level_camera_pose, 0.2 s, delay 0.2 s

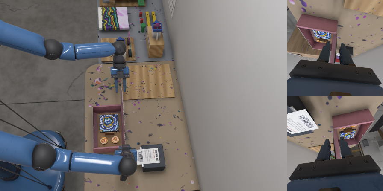R -5 1215 418, -6 81 58, -99 0 -10, 30. L -39 1213 747, 6 81 -58, 100 0 10, 30. Base. Camera 1372, 6 86 51, 100 -7 0
R499804354494581558401500490030 L490803437506581442600500510030 B500500500

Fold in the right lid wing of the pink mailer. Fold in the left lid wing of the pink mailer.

R499804354494581558401500490006 L490803437506581442600500510006
